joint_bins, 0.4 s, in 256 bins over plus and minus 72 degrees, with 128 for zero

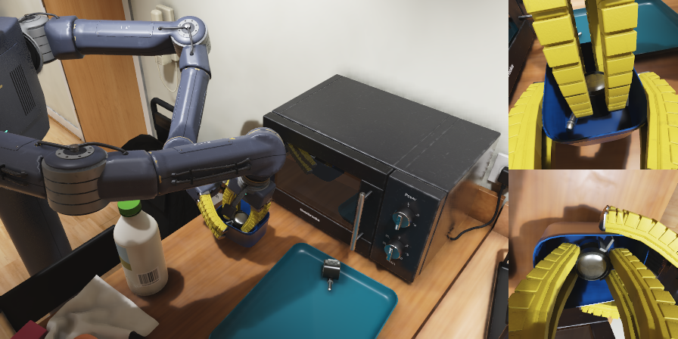R joints 92 17 -103 58 -101 106 -58, 695 -113 1004, -25 12 -96, -86 43 28, 32. L joints 93 12 -123 101 16 -58 -52, 695 -109 995, 76 -51 -40, -56 -83 0, 90. Camera 861 -839 1738, -14 78 -62, 99 17 -1

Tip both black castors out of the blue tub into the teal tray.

128 128 128 128 128 128 128 104 128 128 128 128 128 128 128 198
